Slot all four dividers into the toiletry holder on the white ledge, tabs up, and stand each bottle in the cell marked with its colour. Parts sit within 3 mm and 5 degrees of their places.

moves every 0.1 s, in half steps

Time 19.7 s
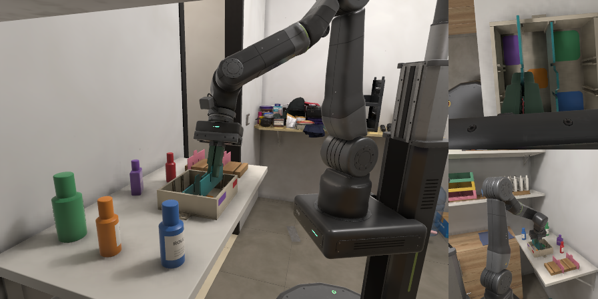C514 R493556398486591461405500533003e574446431

R500528500
R501526502
R501522502
R503516501
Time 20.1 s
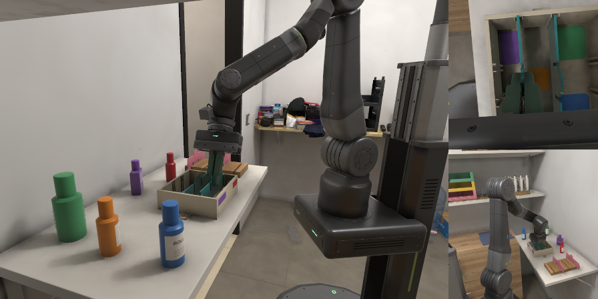C514 R493561398487592462405500532003e570446430

R503512501
hold
hold
R500500500
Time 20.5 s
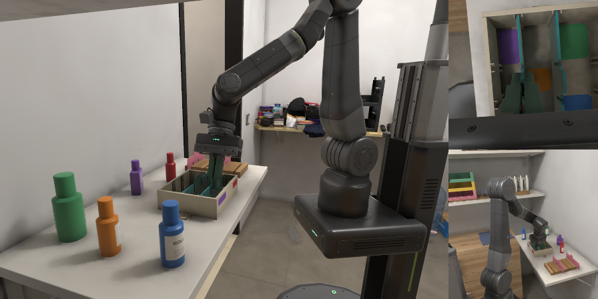C514 R493563398487591462406500533003e569447430

hold
R500500500502500499511
hold
hold
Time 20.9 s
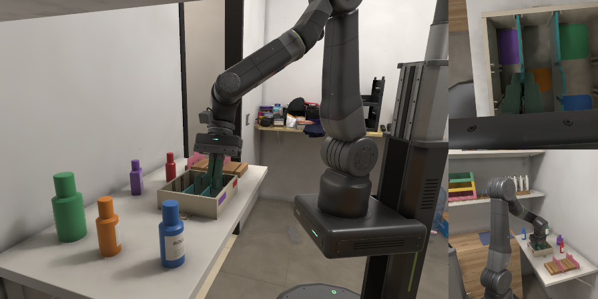C514 R493563398487592462405500533008e569447430

hold
R503498501
R503486505
R504474514
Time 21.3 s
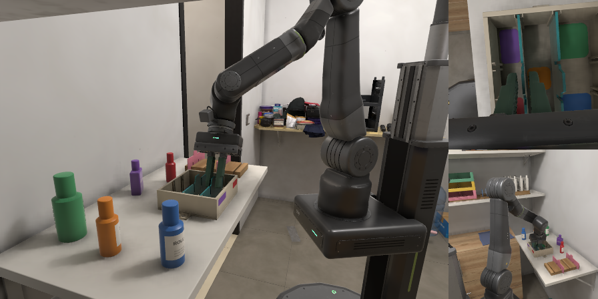C514 R493562398487592462405500533014e570447430

R508458531
R512446550500500500517
R513448573
R515458591
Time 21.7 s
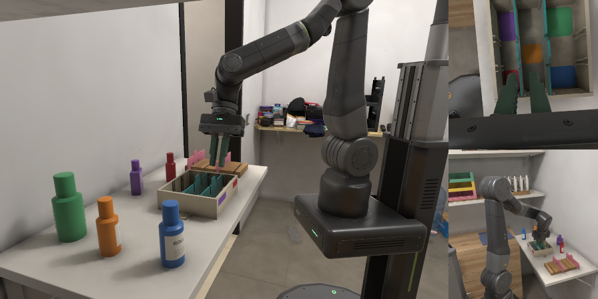C514 R495551411487592462405500533014e579445435

R514470601
R515478605500500500500
R513486606
R513492606
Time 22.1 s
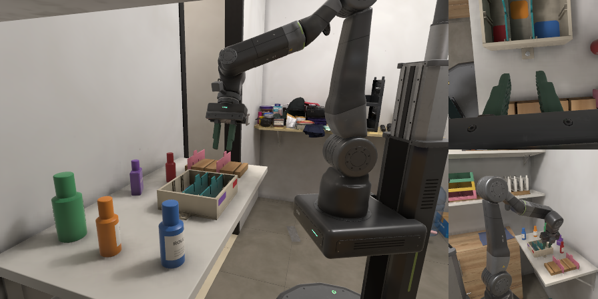C514 R499547434487591462406500533031e584444439

R512498608499500498500
R511502606
R510510602
R511518589
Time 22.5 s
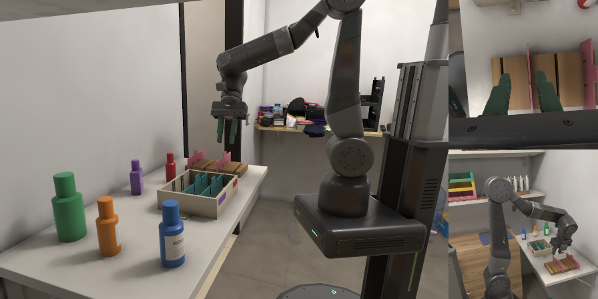C514 R501548456487591461406501533031e580444442

R507522560
R504520531
R501512512
R502504503
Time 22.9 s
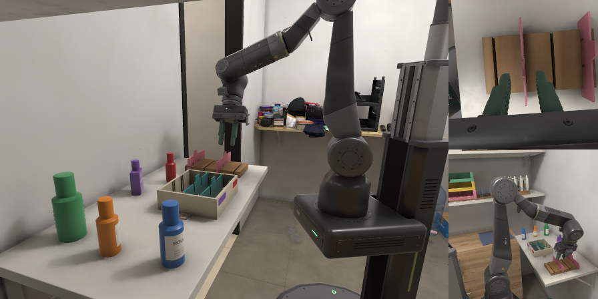C514 R502551462488591461405501533031e575445445

hold
hold
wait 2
R499500498
R501500497
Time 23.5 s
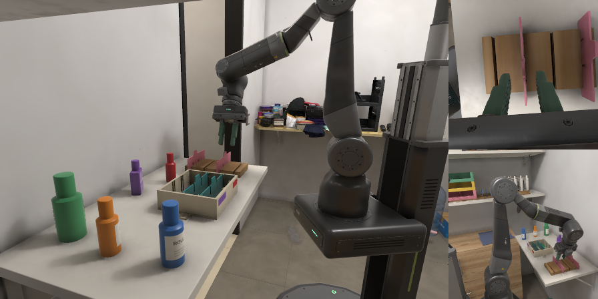C514 R502551462488591461406501533031e575445445

R501500497
hold
hold
R498514494
R497528488
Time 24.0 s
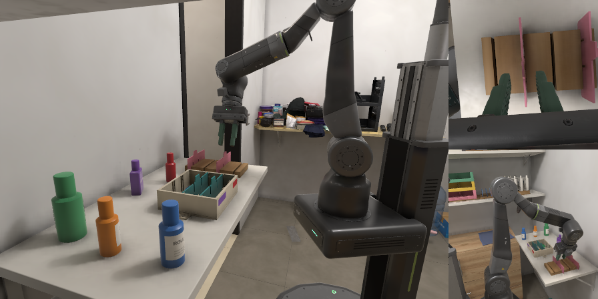C514 R502553462487591461406501533031e575445445

R496538483
R495538482
R497532485
R498522489500502500470
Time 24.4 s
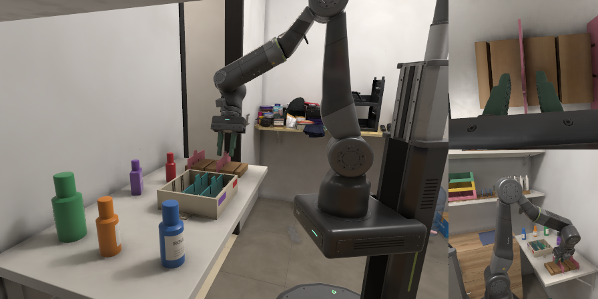C514 R501560459488591461405501533031e570446446

R498510494
hold
R502500499
hold
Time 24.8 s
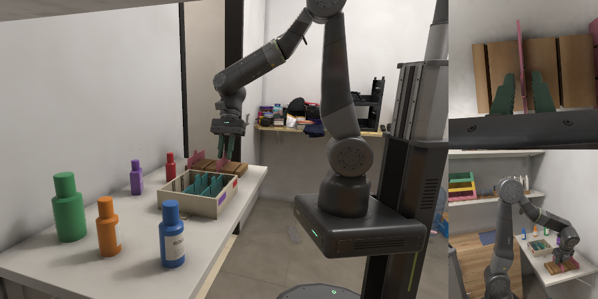C514 R500562458487591461406501534020e569447446

hold
R502496499
R502486499
R502474499
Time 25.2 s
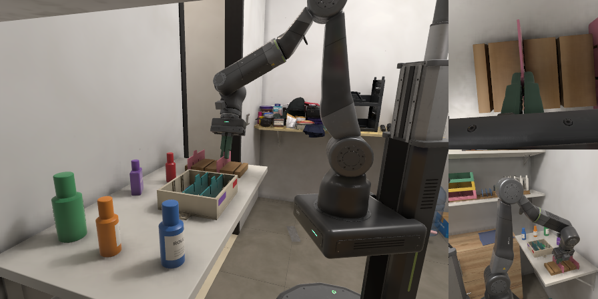C514 R500561458488591461406501533003e570446446

R499462496
R498454489500502500500
R493456468498512501500
R489462447498528501500
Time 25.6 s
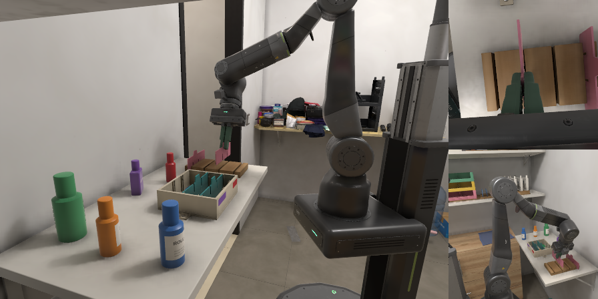C514 R499552455486591462407501537003e577445443

R483466427498544501500
R482470416497556502500
R480476412498564504500
R479480415498566504500
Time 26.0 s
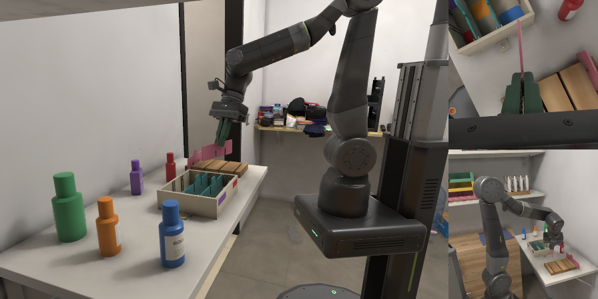C514 R495546438471591470429500570003e590444439

R482484423498562504500
R484488429497558502500
R485492431497556502500
R482492430498554504500
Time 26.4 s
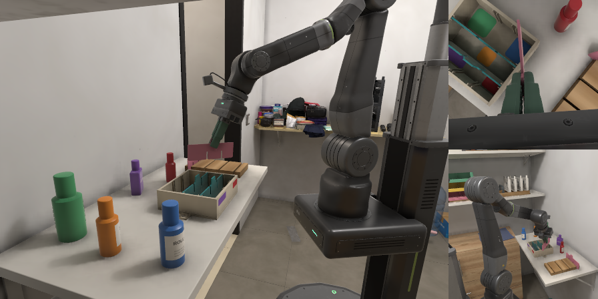C514 R491543422459590485466500594003e595444439

R482494430498556504500
R482496430498558504500
R484498429499556503500
R484502433499554503500
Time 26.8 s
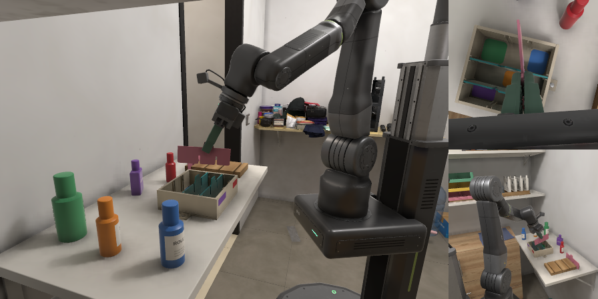C514 R488542406454589503506499600003e587444435

R484508441499548503500
R488512457499534503500
R495514474498518501500
R499510491498508501500
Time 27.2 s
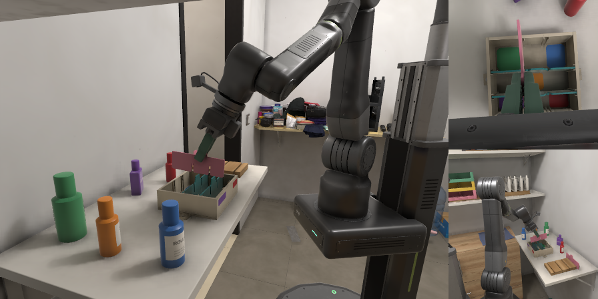C514 R485545396455588516532500595003e579445426

hold
hold
hold
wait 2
R501500504
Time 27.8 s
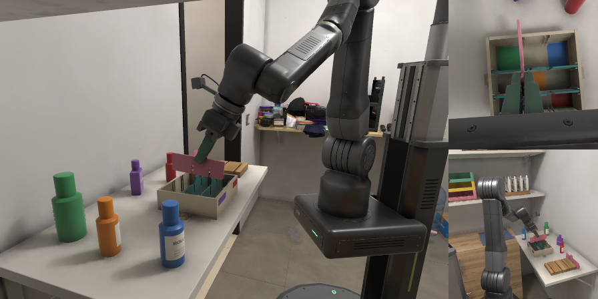C514 R485545396455588516533500594003e578445426

hold
hold
hold
R500504500
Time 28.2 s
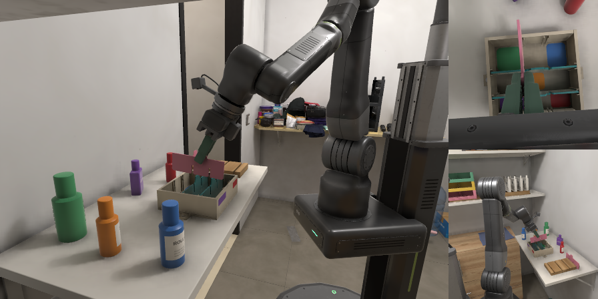C514 R485545396455588516533500594003e578445426

R500510500
R501518502
R501520502
R501520502
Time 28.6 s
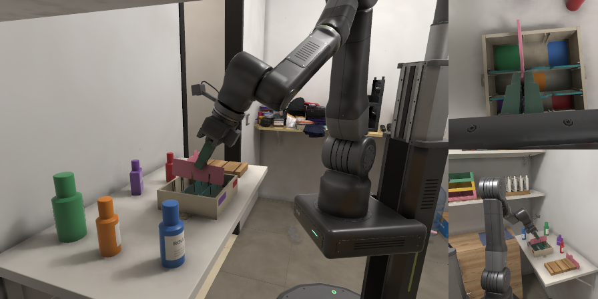C514 R485549396455588516533500594003e577446425

R501518502
R504512499499500498500
R506506498
R504506499498500494500
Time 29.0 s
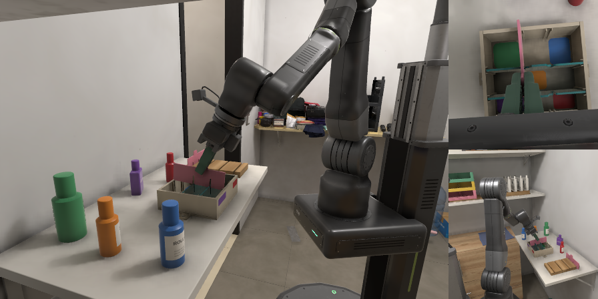C514 R485552396455588515533500594003e576446424

R500510500496500491500
R498516501496500491500
R499518503497500492500
R499522503
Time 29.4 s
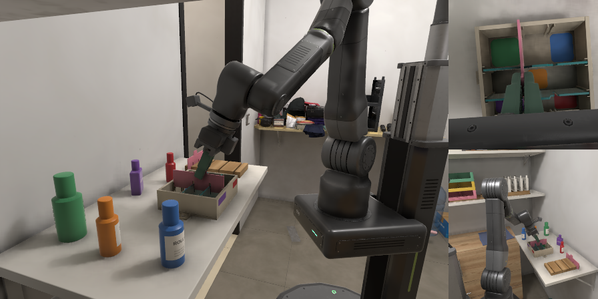C514 R485555396461591513533500594003e573447422

R499526503
R500526500
R501522502
R501516502
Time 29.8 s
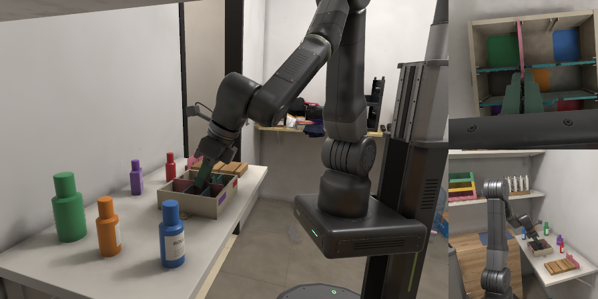C514 R485561396461591513533500594003e570448420

R501512502
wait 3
R501498502500500500511
hold
hold
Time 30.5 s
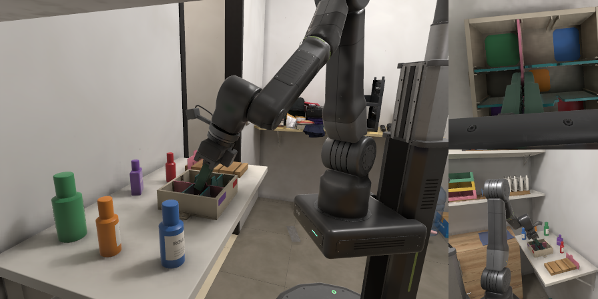C514 R485562396462591513533500594003e569448419

hold
hold
hold
R500492500
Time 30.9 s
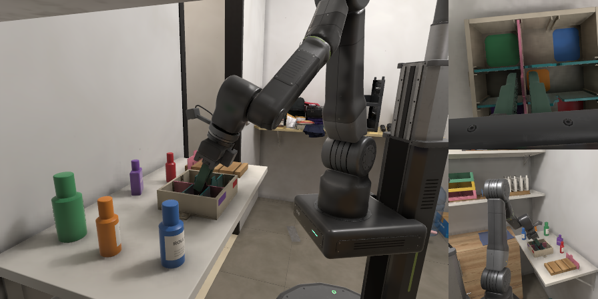C514 R485562396462591513533500594014e569448419

R500480500
R501468502
R502458506
R497458521500506500517
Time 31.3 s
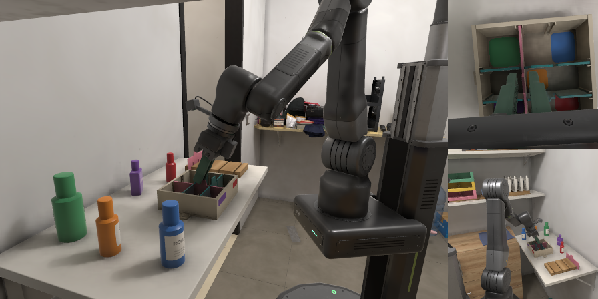C514 R485556397461591513533500594014e572447422

R492464542500520500500
R489472563500536500500
R486476579500552500500
R484482588500562500500
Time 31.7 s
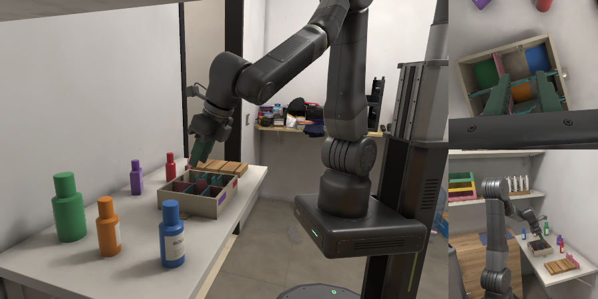C514 R483550407465591520550501586031e574446426

R484488588502566499500
R486492587502568499500
R486494587500568500500
R487496585501566502500
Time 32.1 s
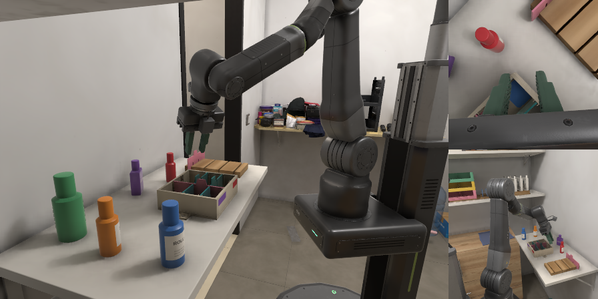C514 R479547428482592535589500546031e567448426

R487498585503566501500
R487502585502566499500
R486506584500566500500
R488508580500560500500
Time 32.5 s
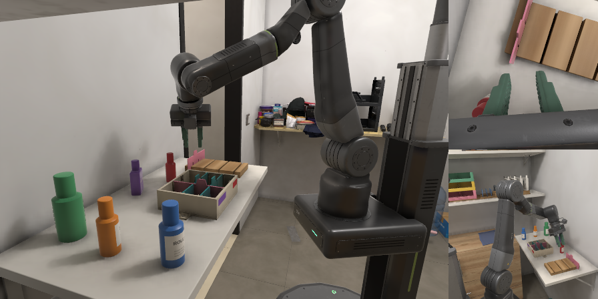C514 R476548446501592540600500498031e556451429

R491510576502554499500
R495512561503540501500
R498516540501522502500
R502512521500510500500
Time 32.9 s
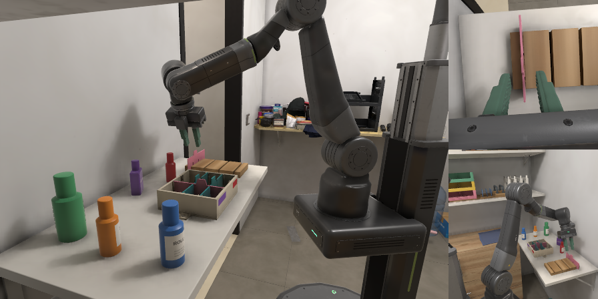C514 R474551459513591538595500468031e548454432

hold
hold
hold
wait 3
R503498498
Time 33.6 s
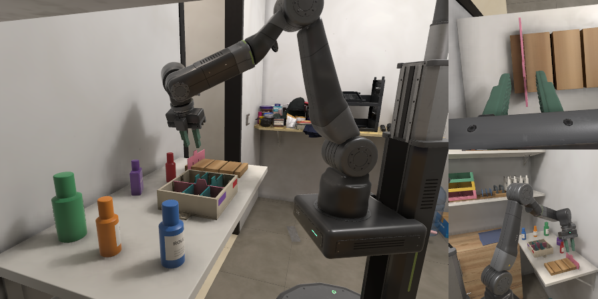C514 R474552460514591538594499466031e547454433

hold
hold
hold
R504512507
R506526513
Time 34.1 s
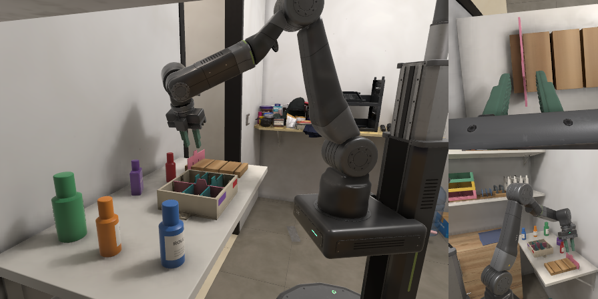C514 R475552460514591538594500466031e547454433

R508536516
R508538516
R507532514
R507522510501500502470
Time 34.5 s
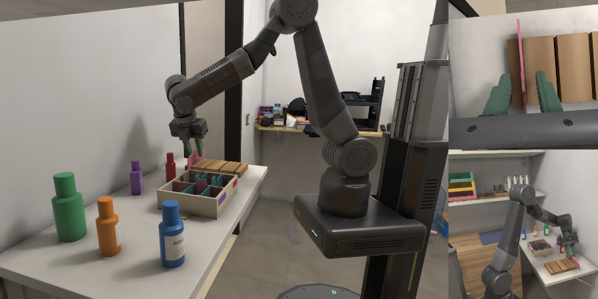C514 R476560464514591538594499466031e543456434

R503510505
hold
hold
hold
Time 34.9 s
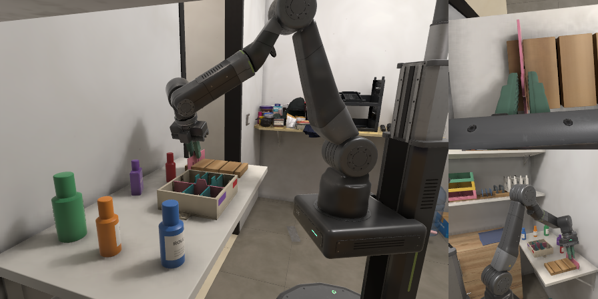C514 R476562464514591538594500466012e543456434

hold
R502496499
R502486499
R503474501
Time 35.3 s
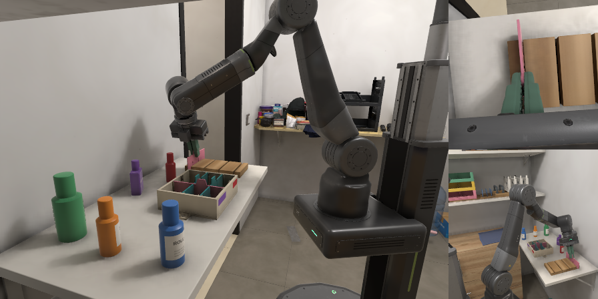C514 R476560464514591538594500466003e544456434

R503460498
R505454489500496500500
R507456471500486500500
R512460453502474499500
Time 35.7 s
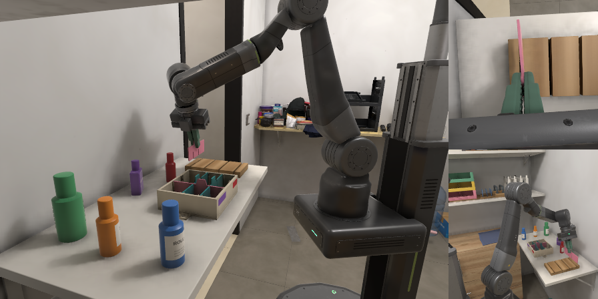C514 R477551460511591539596500473003e549453433

R516466434502456499500
R520472422502444499500
R520476419503438501500
R519480420503434501500
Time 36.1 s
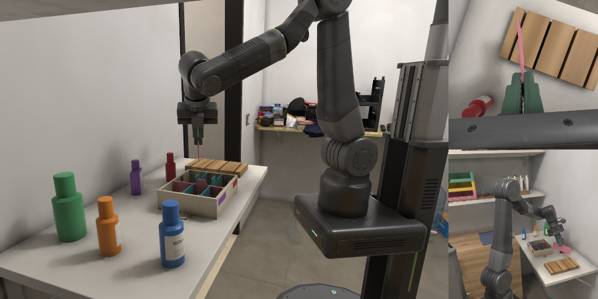C514 R481545443493590543599500515003e562449429

R520482422503434501500
R520486422503434501500
R518490423501434502500
R518492423501434502500
